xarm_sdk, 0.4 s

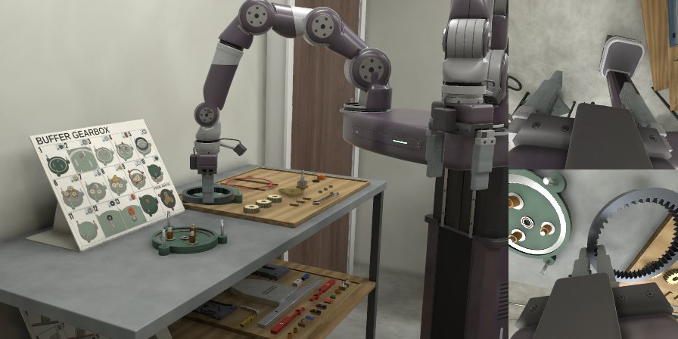R 428 -362 88, -1 -1 -100, -39 -92 1, 15. L 248 340 274, 0 0 -100, 0 -100 0, 94. Base. Camera 973 1089 483, -41 -89 -20, -91 42 1
right.set_servo_cartesian([428.2, -361.8, 88.4, 179.3, 0.6, -22.7])
right.set_gripper_position(133)
left.set_servo_cartesian([248.4, 340.0, 273.9, -179.9, 0.1, 0.0])
left.set_gripper_position(850)
base.move(0.0, 0.0, 0.0)

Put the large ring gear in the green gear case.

right.set_servo_cartesian([490.3, -281.0, 95.5, 178.7, 0.1, -21.7])
right.set_gripper_position(5)
left.set_servo_cartesian([248.0, 340.4, 273.8, -179.9, 0.0, 0.0])
